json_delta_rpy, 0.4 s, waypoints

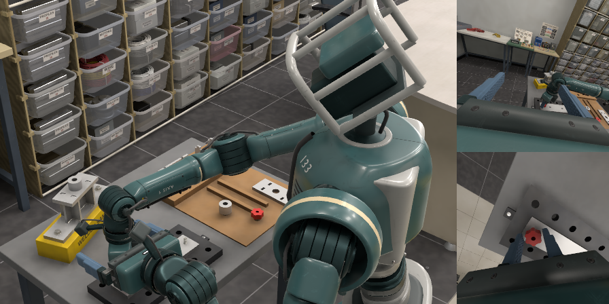R 510 89 50, 0 0 -100, 39 -92 0, 39. L 395 318 363, 87 -46 -18, -46 -89 3, 110. Base. Camera -78 1122 1124, 27 -80 -54, -95 -31 0

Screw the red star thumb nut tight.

{"right": {"position": {"x": -0.4, "y": 0.8, "z": 0.3}, "rotation": {"roll": -0.1, "pitch": 0.0, "yaw": 48.9}}, "left": {"position": {"x": 0.0, "y": 0.0, "z": -0.3}}, "base": {"forward": 0.3, "left": 0.0, "turn_left": 0.0}}
